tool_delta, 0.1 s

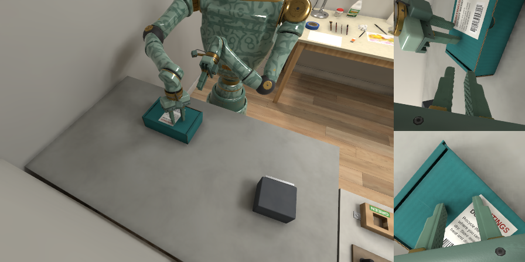R -81 619 525, 5 98 -17, -87 -5 -50, 36. L 15 552 665, -38 50 -78, 22 87 45, 15. Base. Camera 707, 0 80 60, 100 0 0

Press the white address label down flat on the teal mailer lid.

R471488489500500500500 L501500499 B500500500
